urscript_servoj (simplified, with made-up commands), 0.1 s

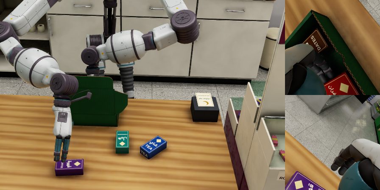R joints 72 47 -68 88 35 -69 52, 819 -341 125, -3 -15 -99, 98 -19 0, 85, tips 22 5 154, 30 110 155, 6 111 155. L joints 92 8 -111 109 50 -78 7, 492 -128 63, 42 57 -71, -2 79 61, 68, tips 21 -13 153, 29 -102 155, 6 -102 155. Torso joints 538. Base. Camera 1943 -324 1152, -79 21 -58, 24 97 2
right: servoj([1.2604, 0.8271, -1.1815, 1.5282, 0.6131, -1.2054, 0.9006])
right: rq_move(73)
right: set_thumb([0.022, 0.005, 0.154])
right: set_index([0.030, 0.110, 0.155])
right: set_middle([0.006, 0.111, 0.155])
left: servoj([1.6039, 0.1422, -1.9380, 1.8953, 0.8800, -1.3617, 0.1150])
left: rq_move(109)
left: set_thumb([0.021, -0.013, 0.153])
left: set_index([0.029, -0.102, 0.155])
left: set_middle([0.006, -0.102, 0.155])
set_torso([0.538])
set_base([0.000, 0.000, 0.0000])

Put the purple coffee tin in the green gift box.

right: set_index([0.030, 0.111, 0.155])
right: set_middle([0.006, 0.110, 0.155])
left: servoj([1.6080, 0.1446, -1.9425, 1.8981, 0.8819, -1.3789, 0.1187])
left: rq_move(108)
left: set_middle([0.006, -0.103, 0.155])
